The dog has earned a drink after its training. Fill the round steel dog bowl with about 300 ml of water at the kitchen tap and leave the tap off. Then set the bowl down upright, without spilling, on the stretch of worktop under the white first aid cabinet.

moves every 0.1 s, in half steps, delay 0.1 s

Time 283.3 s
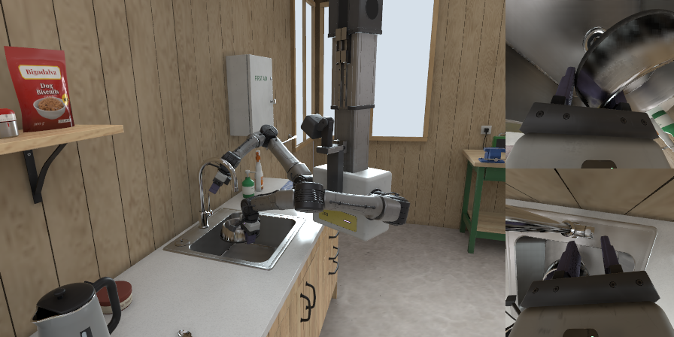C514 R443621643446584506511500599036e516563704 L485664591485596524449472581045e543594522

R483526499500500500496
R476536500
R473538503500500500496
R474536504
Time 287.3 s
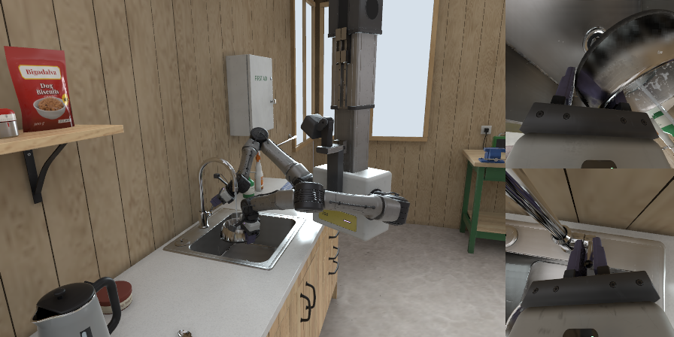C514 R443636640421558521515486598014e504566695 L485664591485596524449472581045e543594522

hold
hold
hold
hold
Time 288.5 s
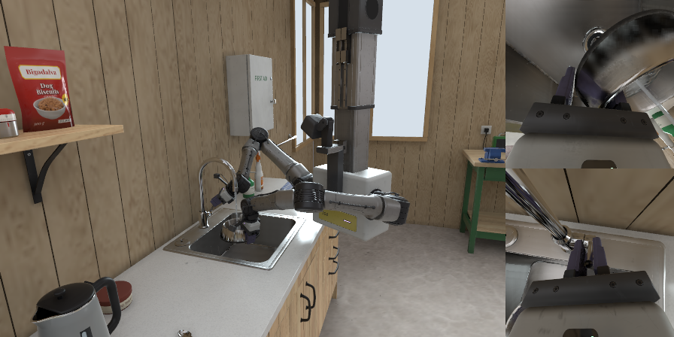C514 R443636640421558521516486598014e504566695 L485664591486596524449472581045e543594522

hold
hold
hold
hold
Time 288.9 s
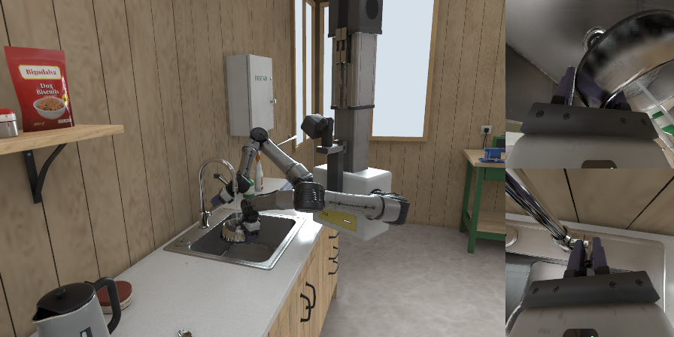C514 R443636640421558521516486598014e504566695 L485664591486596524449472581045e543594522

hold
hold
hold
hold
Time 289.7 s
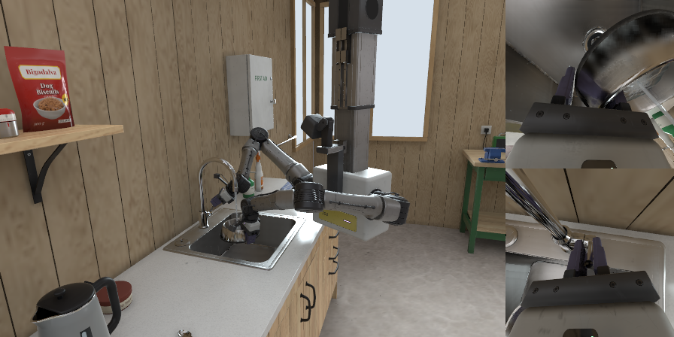C514 R443636640421558521516486598014e504566695 L485664591486596524449472581045e543594522

hold
hold
hold
hold
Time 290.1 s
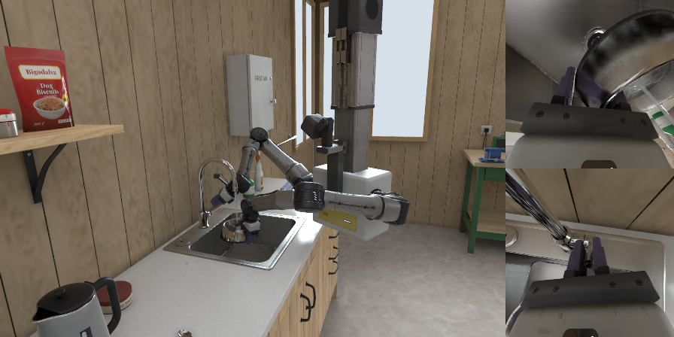C514 R443636640421558521516486598014e504566695 L485664591486596524449472581045e543594522

hold
hold
hold
hold
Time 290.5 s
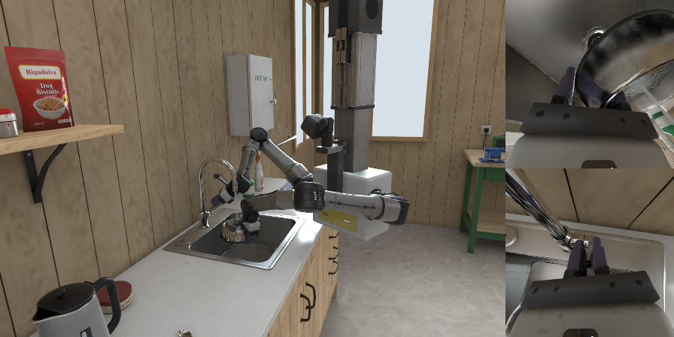C514 R443636640421557521516486598014e504566695 L485664591486596524449472581045e543594522

hold
hold
hold
hold
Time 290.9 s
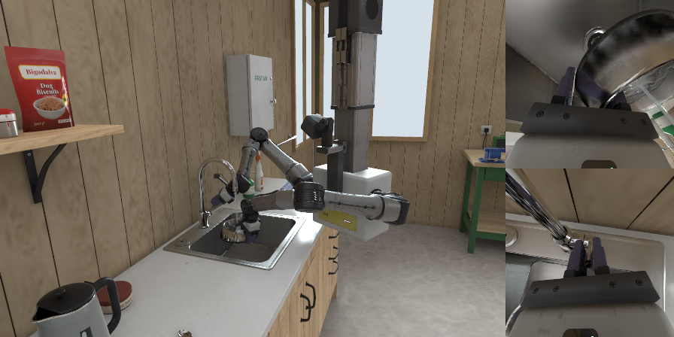C514 R443636640421557521516486598014e504566695 L485664591486596524449472581045e543594522

hold
hold
hold
hold
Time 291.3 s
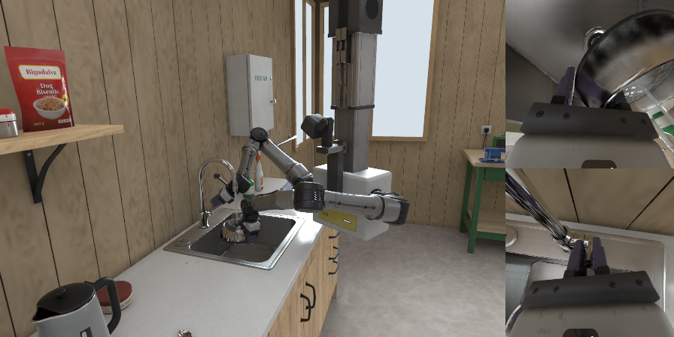C514 R443636640421557521516486598014e504566695 L485664591486596524449472581045e543594522

hold
hold
hold
hold
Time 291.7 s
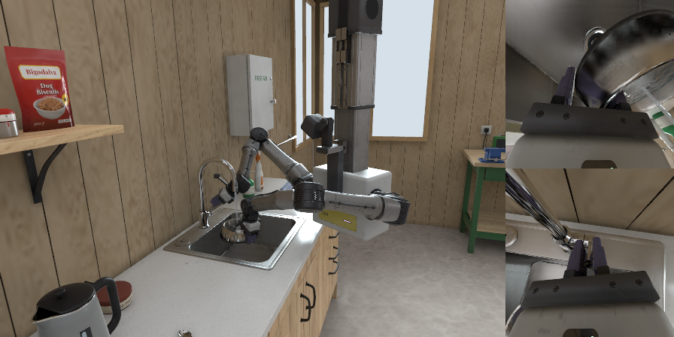C514 R443636640421557521516486598014e504566695 L485664591486596524449472581045e543594522

hold
hold
hold
hold
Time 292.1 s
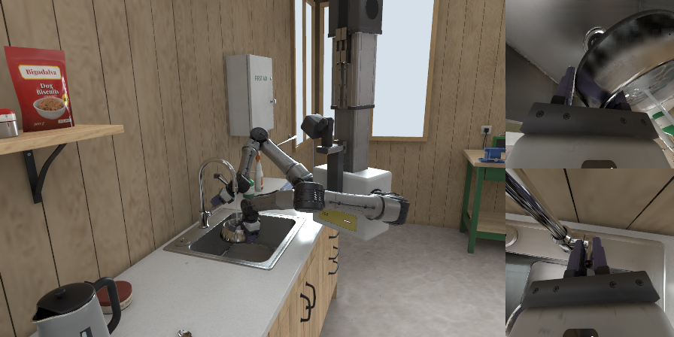C514 R443636640421557521516486598014e504566695 L485664591486596524449472581045e543594522

hold
hold
hold
R493498504499502484500
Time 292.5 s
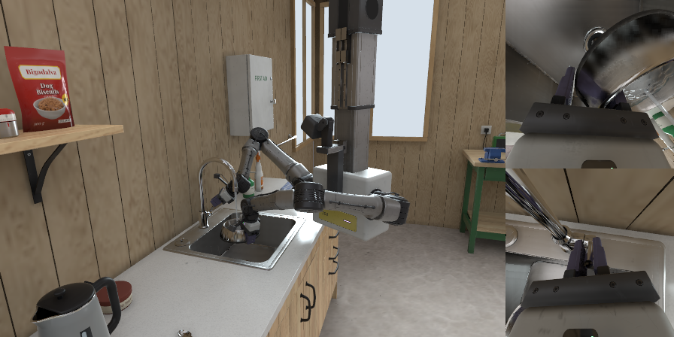C514 R443636640421557521516486598014e504566695 L485664591486596524449472581045e543594522

R483494508492500473500
R467492514484500461500
R455490519480500459500
R443492524482500468500
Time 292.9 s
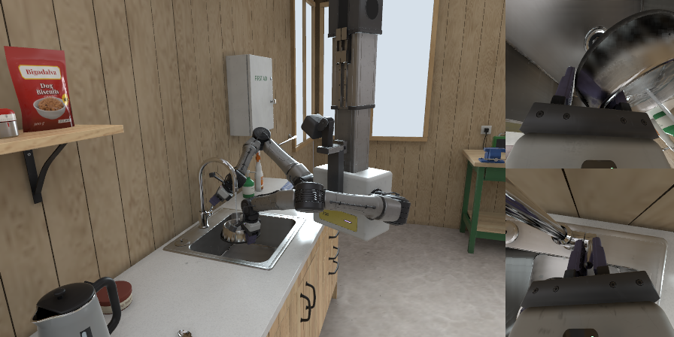C514 R441636641432572514512492599013e507566698 L486664591486596524449473581045e543594522

R442496525488500478500
R454500520
R467500517504502499500
R469500517
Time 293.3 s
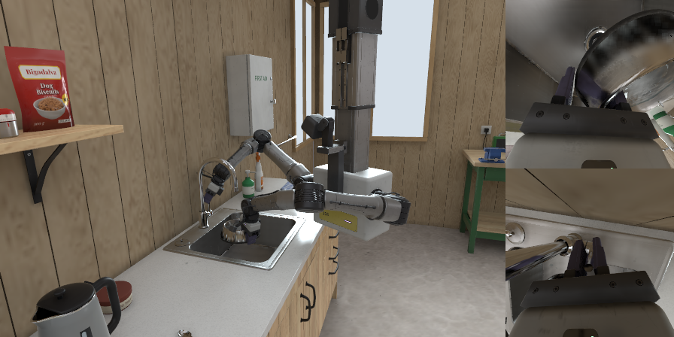C514 R433635644446584503511503599013e507570702 L486664590486596523449473581045e543594522

hold
hold
R486500515
hold
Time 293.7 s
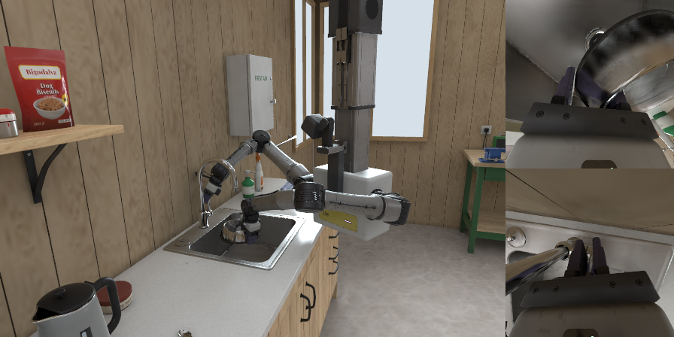C514 R431635644446584504511502599013e506570701 L486664590486596523449473581045e543594522

R494500508503500500500e500494494
R499500501500500500523
R500500500
hold
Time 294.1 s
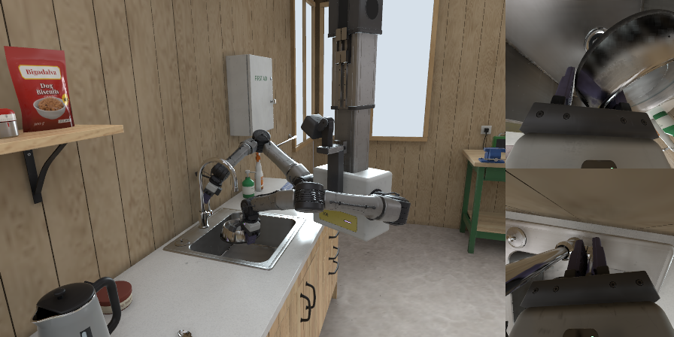C514 R431635644446584503511504599013e506569701 L485664591486596524449472581045e543594522

hold
L499496499504500502500
hold
R501498501 L500494500
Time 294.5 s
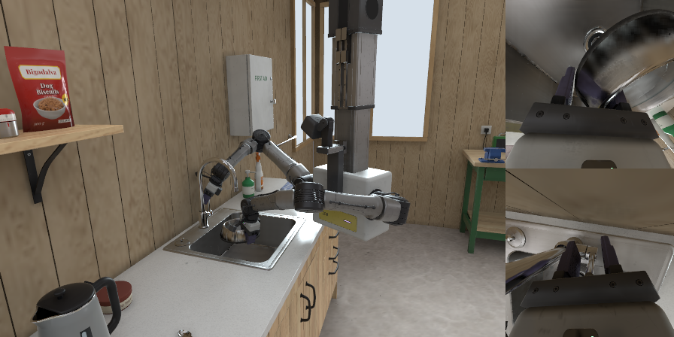C514 R431635644446584504511502599036e506569700 L485664591486596524449472581045e543594521

R511486501 L500488500
R523468498 L500480500503500503500
R537444496 L499472501
R548428497 L500466500503502503500
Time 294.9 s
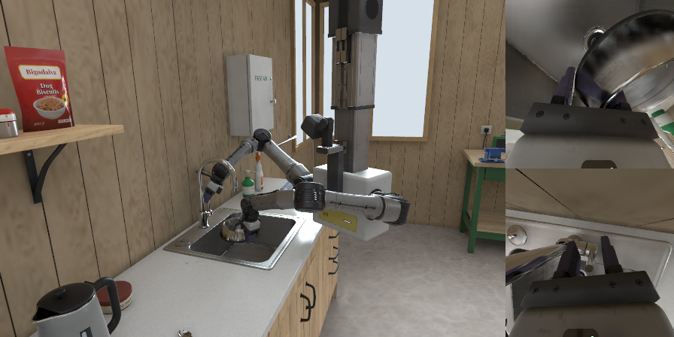C514 R434631644446584504511502599036e511566702 L485662591485596525449471581045e544592521

R562420501 L500464500
R572418503 L500464500503500503500
R578420503e575466518 L501464501
R579424504e577470517 L500466500504500502500
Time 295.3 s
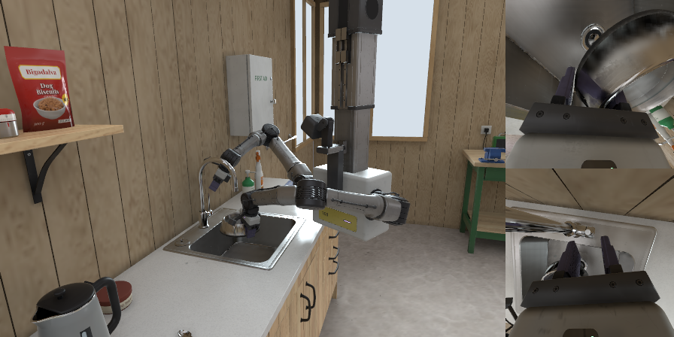C514 R447614644445584504511502599036e524559705 L485655591484596525450470581045e545589520

R580424506e567494526 L500472500
R580426506e553512533 L500476500503500503500
R578430506e547512528
R569436505e530516527
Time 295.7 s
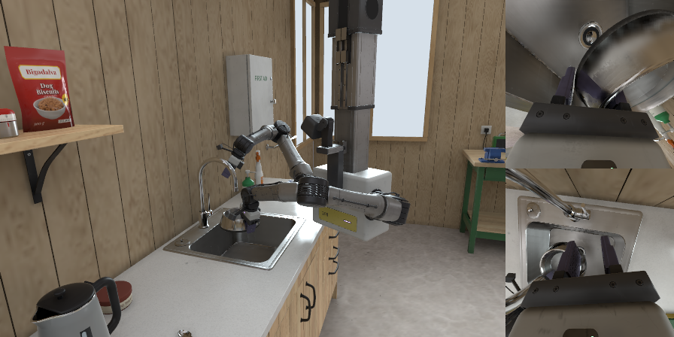C514 R462601645445584504511502599036e534559710 L486650591484595526450470581045e546587519

R554450503e517516519
R535466503
R517482501
hold
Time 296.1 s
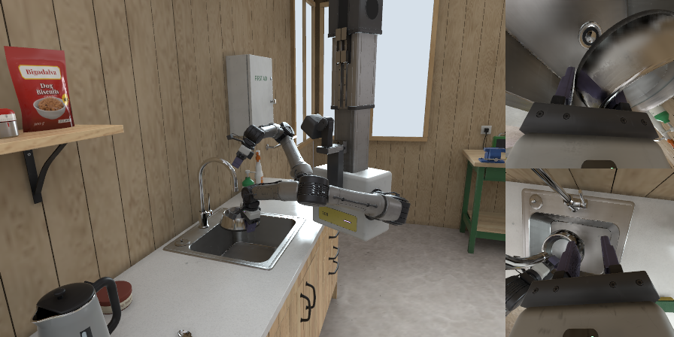C514 R474589646445584504511502599036e541561714 L486650591484595526450470581045e546587519

hold
L497496500
R500500500
hold
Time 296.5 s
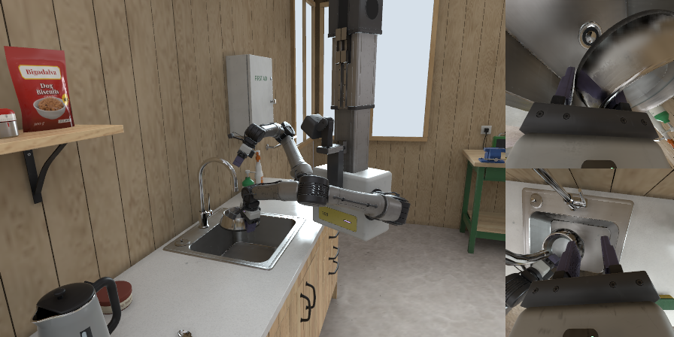C514 R475589645446584504511502599036e541561713 L486650591484595526450470581045e546587519

hold
L499496501
hold
hold
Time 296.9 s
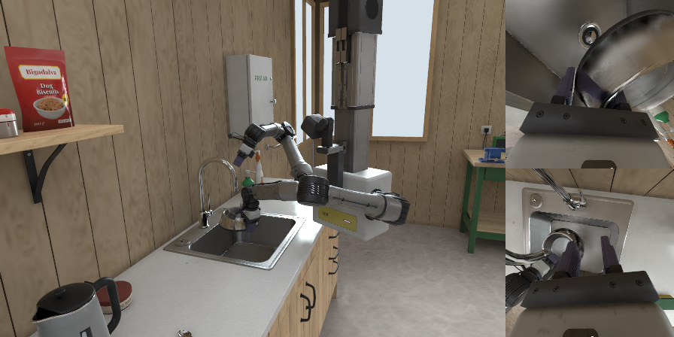C514 R475589645446584504511502599036e541561713 L486650591484595526450470581045e546587520

hold
B498499500
B494497499
B487493499
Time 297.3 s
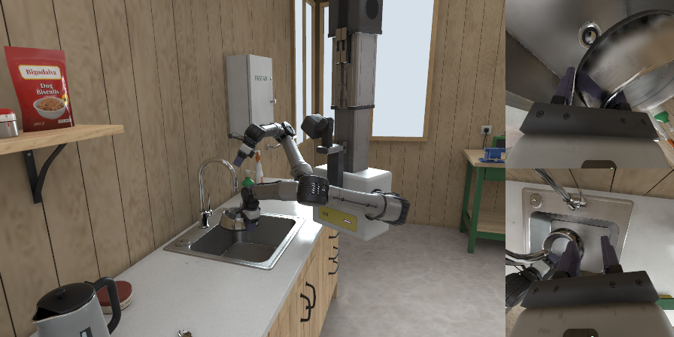C514 R475589646446584504511502599036e541561714 L486650591484595526450470581045e547587521

B479488498
B471483498
B464480497
B458477497
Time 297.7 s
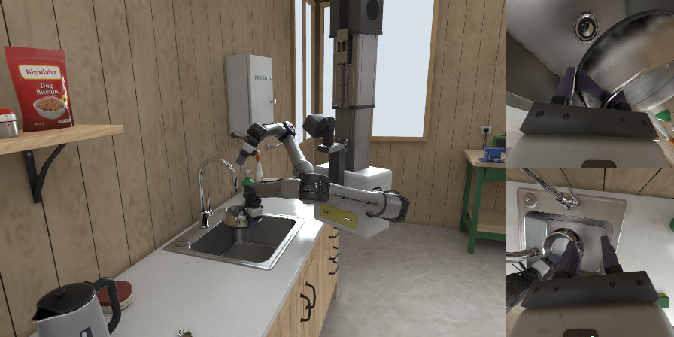C514 R478589654446584504512502599036e545561722 L489650599484595526450470581045e549587528

B453473496
B448470496
B444468496
L500498503 B441466495
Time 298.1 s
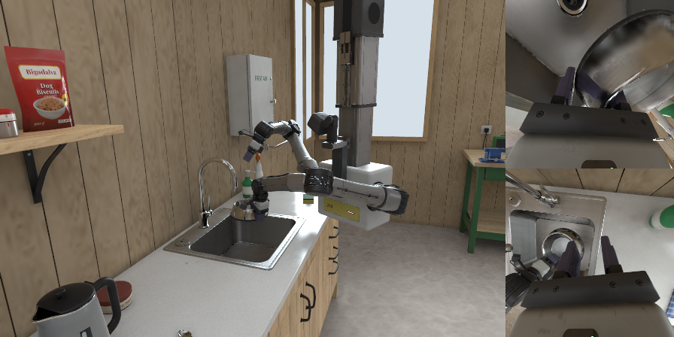C514 R488589675446584505513502599036e555561743 L498650620484595526451470582045e558587549

B439464495
B437462495
B436462495
B436462495
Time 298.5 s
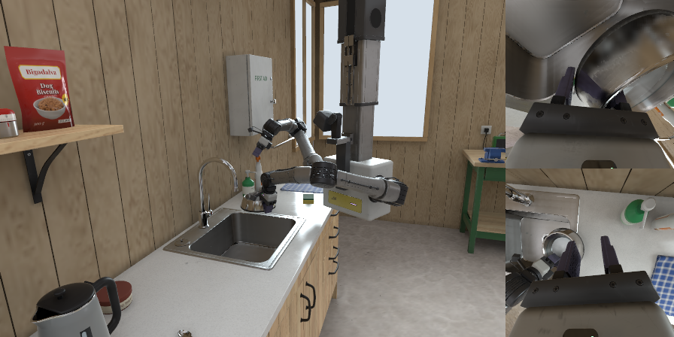C514 R502589708446584506514502599036e572561777 L511650653485595526452470583045e571587584

B437462495
B439463495
B442464495
B446466495
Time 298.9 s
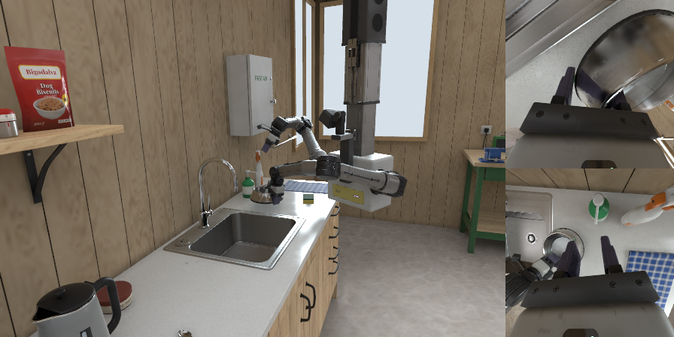C514 R514589734446584506515502599036e583561799 L522650679485595526454470583045e580587605

B450469496
B455472496
B461475497
B467479497
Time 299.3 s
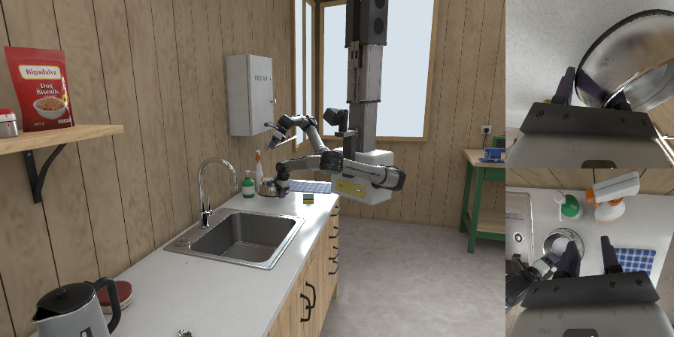C514 R526589761446584507517502599036e597561827 L534650706485595527455470584045e591587633

B473483498
B480487498
B487492499
hold
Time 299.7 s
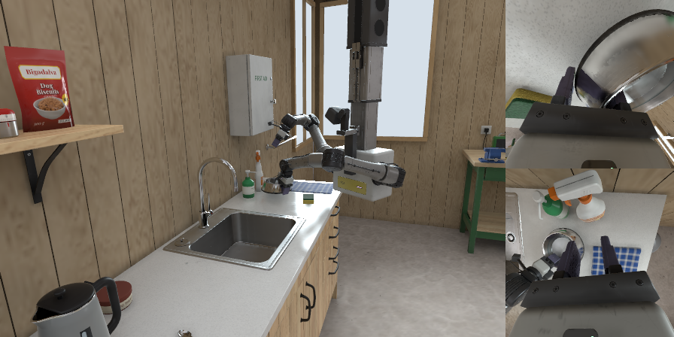C514 R531589772446584508517502598036e601561836 L538650717486595527455470584045e594587642

hold
hold
hold
hold
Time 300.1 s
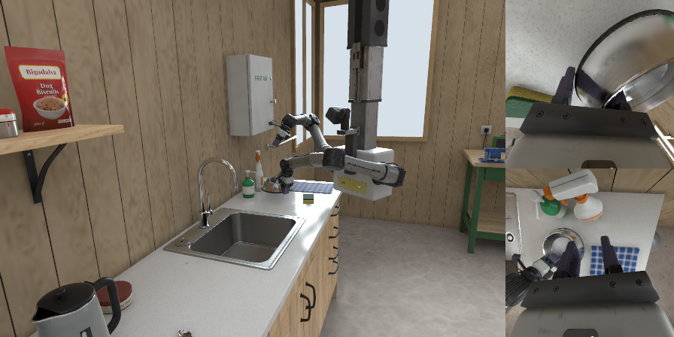C514 R531589773446584507517502598036e602561837 L539650717485595527455470584045e595587643

hold
hold
hold
L501502501499502499500
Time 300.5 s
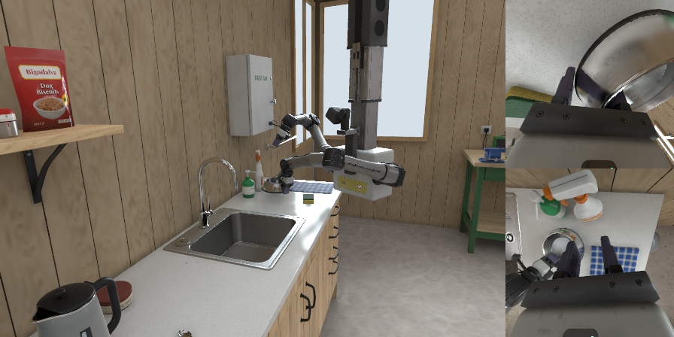C514 R532589773446584508517502598036e602561837 L539650718485595527455470584045e595587643

L504508504496502498500
L504520507496502498500
L501526504497500500500
L500530503499500499500
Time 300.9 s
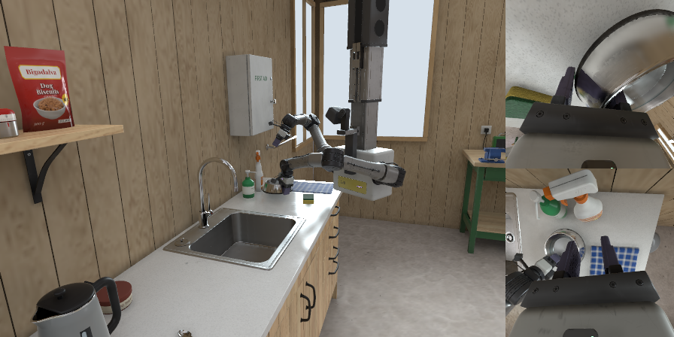C514 R532589773446584508517502598036e602561837 L540653719488596523456474586045e594589646

L499526501
L497522500
L499516499
L500512500
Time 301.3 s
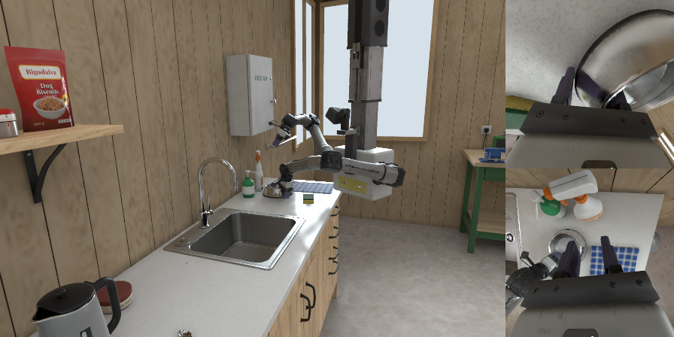C514 R532589773446584508517502598036e602561837 L540659719488597522455475586045e593592646

L500510500
hold
hold
L500498500
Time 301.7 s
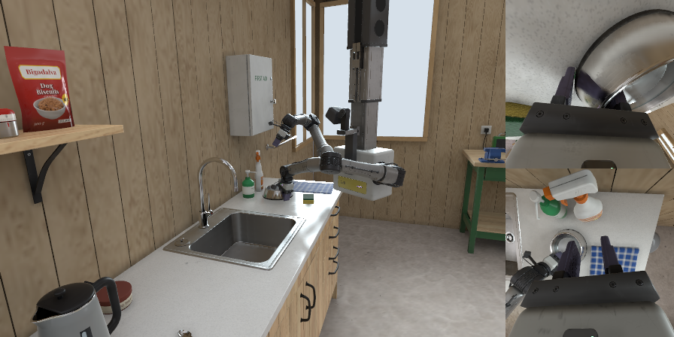C514 R532589773446584508517502598036e602561837 L540661719488597523456474586045e592593646

hold
hold
hold
L499500501499500499516
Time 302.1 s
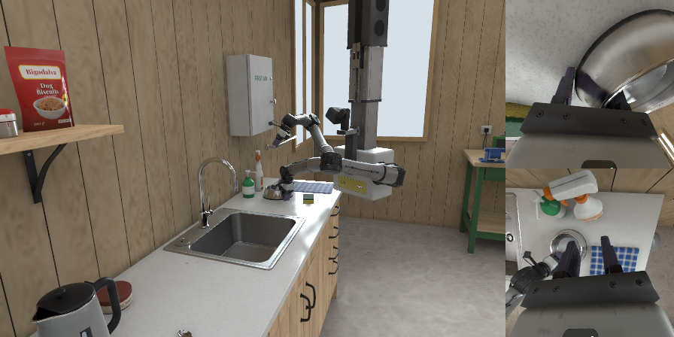C514 R532589773446584508517502598036e602561837 L540661719488597523455474586045e592593646

hold
L500502500500500500500
L500502500
hold
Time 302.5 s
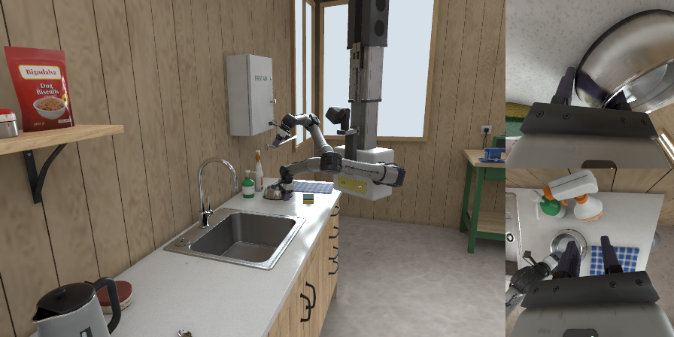C514 R532589773446584508517502598036e602561837 L540661719488597523456474586045e592593646

hold
hold
hold
hold
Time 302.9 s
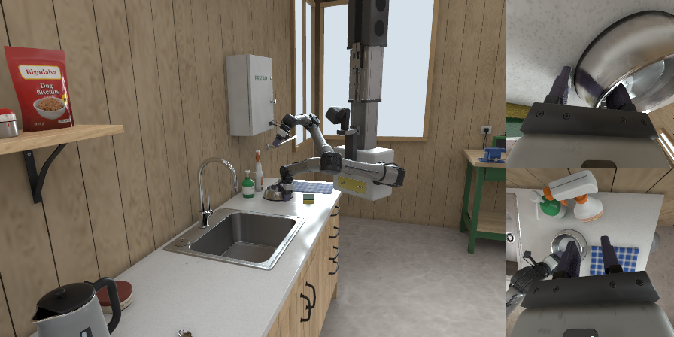C514 R531589773446584508517502598036e602561837 L539661719488597523456474586061e592593646

hold
L502492496
L503476492e507480496
L506450486
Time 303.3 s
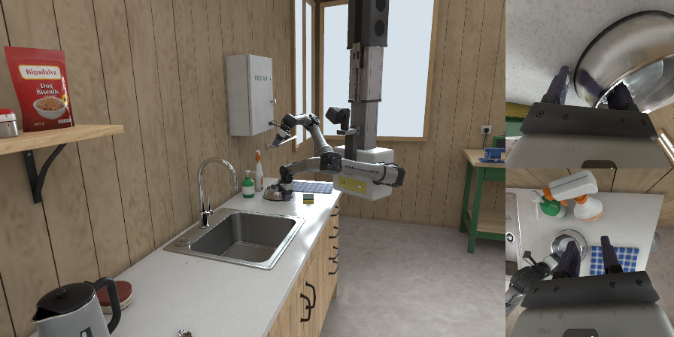C514 R532589773446584508517502598036e602561837 L540660719488597522455475586061e593591646

L509424484
L511408482
L510400481e525450483
L509400484e526450487
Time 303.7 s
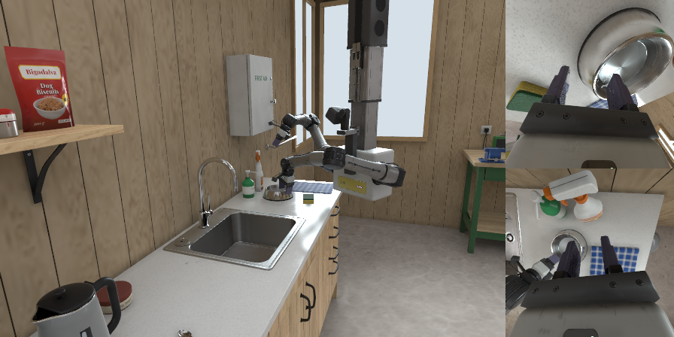C514 R532589773446584508517502598036e602561837 L541646716488597522455475586061e596585642

L508402485e525454491
L508418488e520464493
L505440490e514474495
L503464495
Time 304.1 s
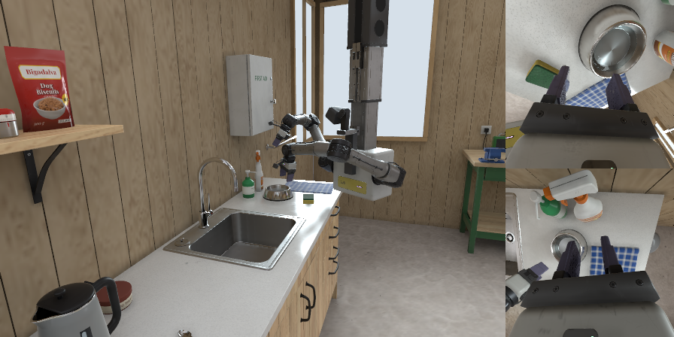C514 R532589773446584508517502598036e602561837 L543627712488597522455475586061e601575640

hold
hold
hold
hold
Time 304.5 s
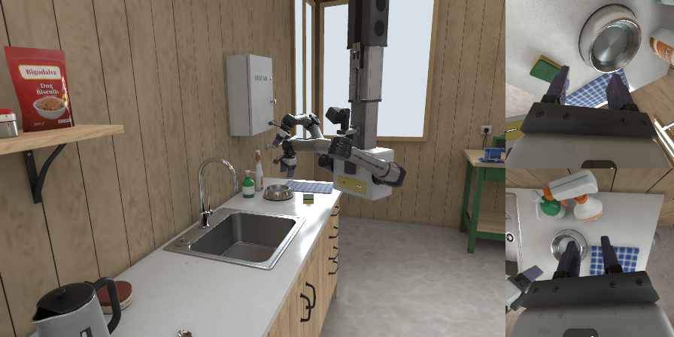C514 R532589773446584508517502598036e602561837 L543622712488597522455475586061e602573640

hold
hold
hold
hold
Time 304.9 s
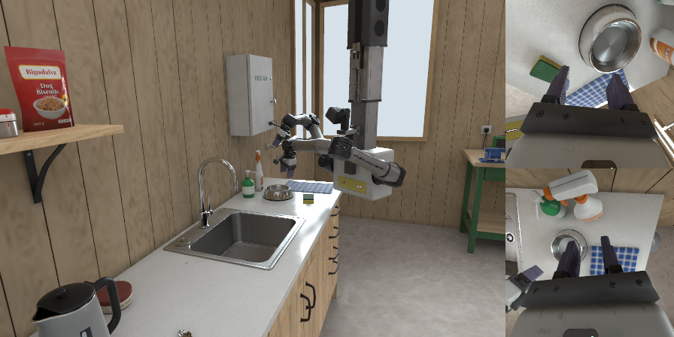C514 R532589773446584508517502598036e602561837 L543622712488597522455475586061e602573640

hold
hold
hold
hold
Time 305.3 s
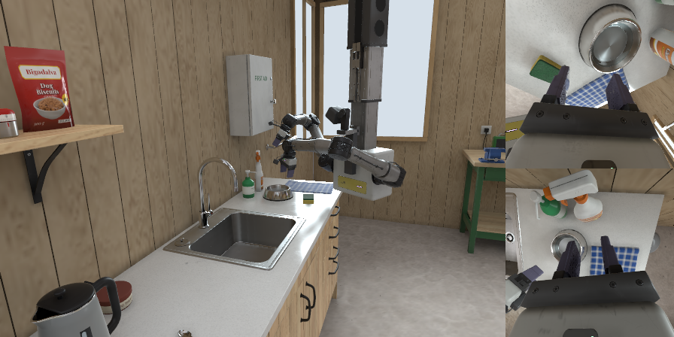C514 R532589773446584508517502598036e602561837 L543622712488597522455475586061e602573640

hold
hold
hold
hold
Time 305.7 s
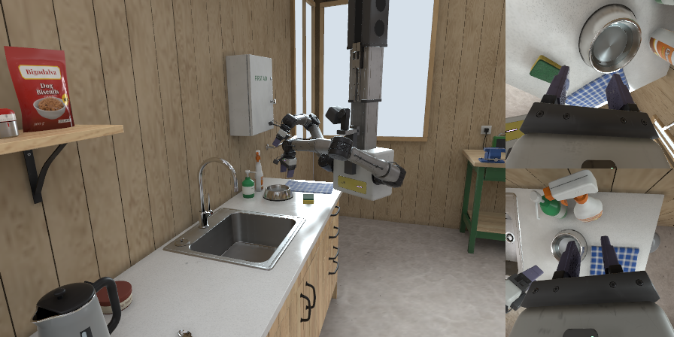C514 R532589773446584508517502598036e602561837 L543622712488597522455475586061e602573640

hold
hold
hold
hold
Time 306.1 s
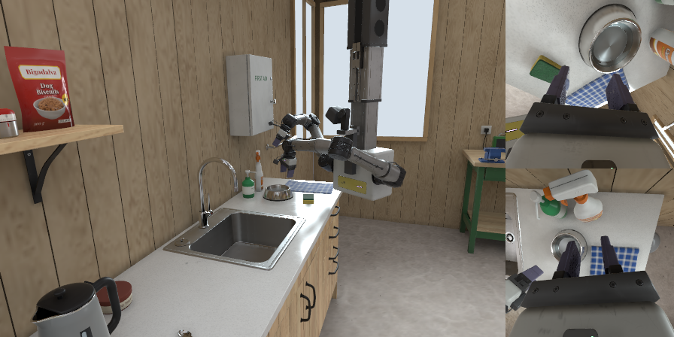C514 R532589773446584508517502598036e602561837 L543622712488597522455475586061e602573640

done
